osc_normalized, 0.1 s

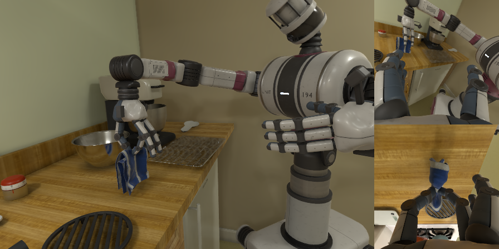R 695 -96 134, 6 6 -100, -75 66 -1, 0, tips 0 -9 146, 23 78 145, 0 8 148, -23 78 145. L 428 241 241, 14 -99 -7, -95 -16 26, 126, tips 0 76 145, 23 -74 147, 0 -74 147, -23 -74 147. Camera 816 556 347, -41 -88 -22, -90 43 -5

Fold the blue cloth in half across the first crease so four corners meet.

[0.000, 0.000, 0.000, 0.000, 0.000, 0.000, 1.00, 0.000, 0.000, 0.000, 0.000, 0.000, 0.000, 0.000, 0.000, 0.000, 0.000, 0.000, 0.000, 0.000, 0.000, 0.000, 0.000, 0.000, 0.000, -1.00, 0.000, 0.000, 0.000, 0.000, 0.000, 0.000, 0.000, 0.000, 0.000, 0.000, 0.000, 0.000]
